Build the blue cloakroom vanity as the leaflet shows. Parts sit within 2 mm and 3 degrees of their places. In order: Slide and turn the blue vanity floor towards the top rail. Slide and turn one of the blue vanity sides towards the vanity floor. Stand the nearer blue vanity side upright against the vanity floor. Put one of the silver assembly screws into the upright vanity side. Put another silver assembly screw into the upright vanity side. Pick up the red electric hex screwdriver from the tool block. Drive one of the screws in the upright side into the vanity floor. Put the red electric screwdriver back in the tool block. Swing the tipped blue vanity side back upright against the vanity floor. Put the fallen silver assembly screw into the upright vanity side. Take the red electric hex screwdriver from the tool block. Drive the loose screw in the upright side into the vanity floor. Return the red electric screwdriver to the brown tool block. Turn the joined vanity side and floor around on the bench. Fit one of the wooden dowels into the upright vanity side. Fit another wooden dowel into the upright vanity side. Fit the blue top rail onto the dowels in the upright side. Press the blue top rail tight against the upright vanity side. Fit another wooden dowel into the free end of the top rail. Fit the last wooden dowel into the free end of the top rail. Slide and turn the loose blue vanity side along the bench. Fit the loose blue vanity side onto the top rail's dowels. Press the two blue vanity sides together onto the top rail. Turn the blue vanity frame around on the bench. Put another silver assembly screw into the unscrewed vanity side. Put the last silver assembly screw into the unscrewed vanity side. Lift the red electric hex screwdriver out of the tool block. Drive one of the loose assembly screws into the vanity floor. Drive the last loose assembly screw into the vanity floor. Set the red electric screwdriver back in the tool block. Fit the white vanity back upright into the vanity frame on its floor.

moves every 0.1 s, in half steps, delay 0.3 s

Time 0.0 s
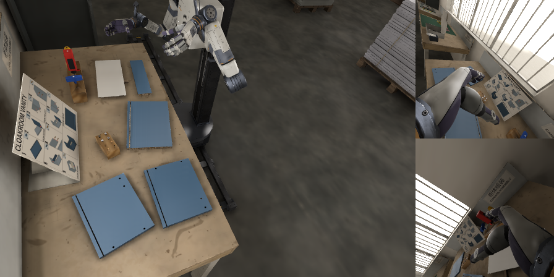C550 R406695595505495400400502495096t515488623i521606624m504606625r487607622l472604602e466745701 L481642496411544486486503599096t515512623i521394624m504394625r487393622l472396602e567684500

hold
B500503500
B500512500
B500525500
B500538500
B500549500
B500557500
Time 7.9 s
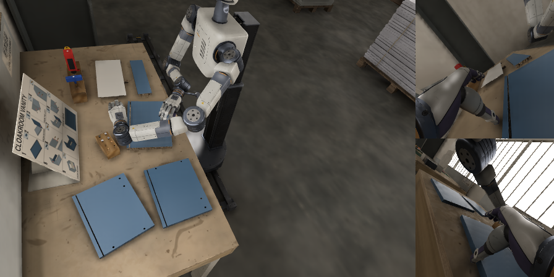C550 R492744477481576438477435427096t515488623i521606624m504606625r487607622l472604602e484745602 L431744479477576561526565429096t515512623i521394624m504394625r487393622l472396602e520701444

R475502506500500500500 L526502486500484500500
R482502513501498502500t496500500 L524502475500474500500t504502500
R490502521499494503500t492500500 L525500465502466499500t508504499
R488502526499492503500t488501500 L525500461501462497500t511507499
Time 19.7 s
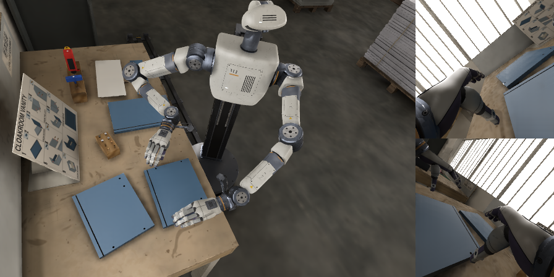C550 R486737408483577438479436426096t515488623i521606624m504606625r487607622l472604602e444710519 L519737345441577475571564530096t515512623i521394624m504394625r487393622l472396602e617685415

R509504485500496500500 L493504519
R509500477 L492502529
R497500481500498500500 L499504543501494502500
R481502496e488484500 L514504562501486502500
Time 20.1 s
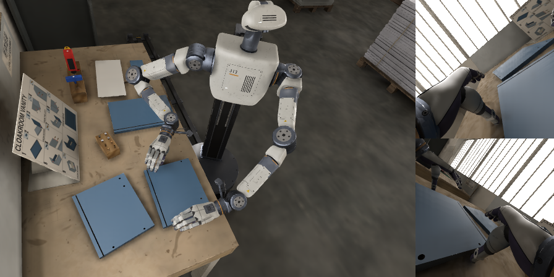C550 R486744407484577438480436426096t514488623i521606624m504606625r487607622l472604602e446714519 L518744346441577475571564530096t515512623i521394624m504394625r487393622l472396602e616688416

R467502507t503503501e480468510 L523502580501482502500t507503500
R461502513t504504502e479464516 L527500587500482500500t512505500e592644574
R460502511t506506503e482464516 L527500587500480500500t515505500e563650595
R460504509497498499500t508507503 L526500590501478502500t517503501e540640607
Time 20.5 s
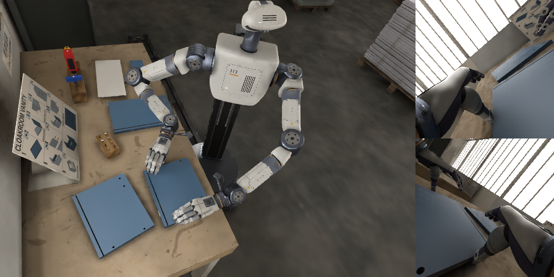C550 R485744405485577438481437425096t512484621i521606624m504606625r487607622l472604602e444711519 L520744355443577472569564534096t504509623i521394624m504394625r487393622l472396602e632699419

R465502508497496499500t510508503 L525500591502480503500t518502501e522622609
R471502507497494499500t511508504 L519502594502482503500t519501501e511602607
R477500505497490499500t512507503 L516502596502486503500t520499501e505584601
R482500502497488499500t513506503 L510502598502488503500t520499501e502570596
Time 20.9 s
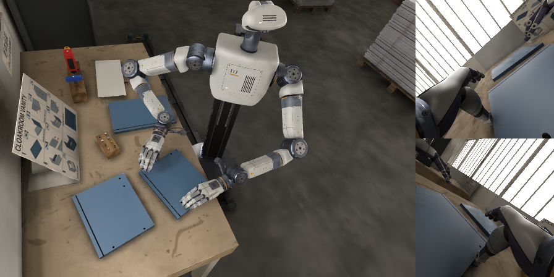C550 R477744407485577438483437425096t509485621i521606624m504606625r487607622l472604602e440701522 L527744372447577464565564542096t506514621i521394624m504394625r487393622l472396602e642724437

R487500501499486498500t514505502 L506502598502492503500t519497501
R493500500498486497500t515505502 L501502599502494503500t518496501
R497500499498484497500t516504502 L497500599t518495502
R503500501498482497500t516503502 L492500602502500503500t517493502
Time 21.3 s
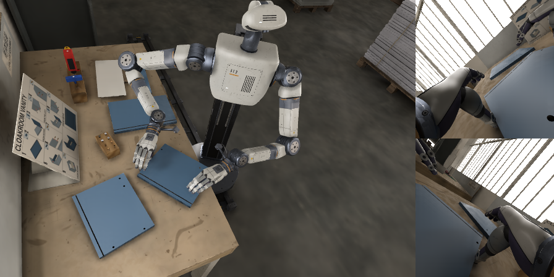C550 R472744409489577437489436424096t510489623i521606624m504606625r487607622l472604602e437693523 L531743390450577459561564546096t512516622i521394624m504394625r487393622l472396602e645738454

R506500501498480497500t517502501 L488500600502504503500t516491503
R508498502500480496500t518501501 L485502600503506505500t515488504
R513498501501480497500t518500500 L481502597503508505500t514487504
R517498504501478497500t517499500 L478502597503512505500t514485505
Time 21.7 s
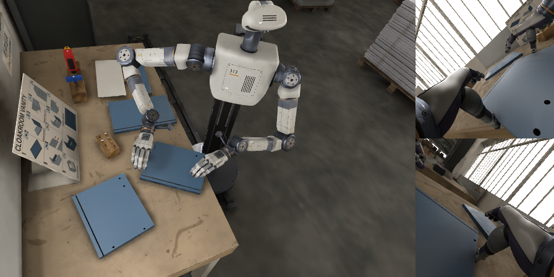C550 R470744408497577436499436423096t511491624i521606624m504606625r487607622l472604602e435688524 L533743408451577459562564547096t516519620i521394624m504394625r487393622l472396602e647744467

R520498506500478496500t517499500e507516519 L476502596500514504500t512484505
R524498508501476494500t518499500e518540529 L473502595500516504500t511482505
R523500507501478494500t518498499 L472500586500516504500t510481505
R519502507502484496500t519498499 L475500568502514506500t508480506
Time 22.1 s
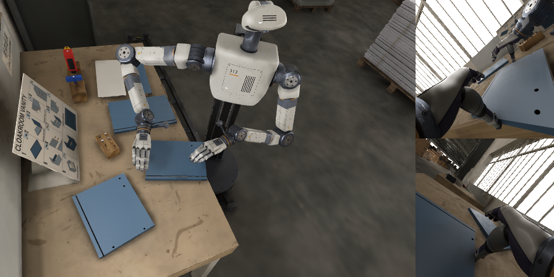C550 R472744408507577436512436424096t513491624i521606624m504606625r487607622l472604602e436689526 L531743427448578464565563542096t519520620i521394624m504394625r487393622l472396602e648746476

R514500510501490494500t519497499e561594540 L480500546502508506500t504478506e496504512
Re534548521 Lt503477506e495502508
Rt518497499 Lt503476506
L492500498499500506500t501476506
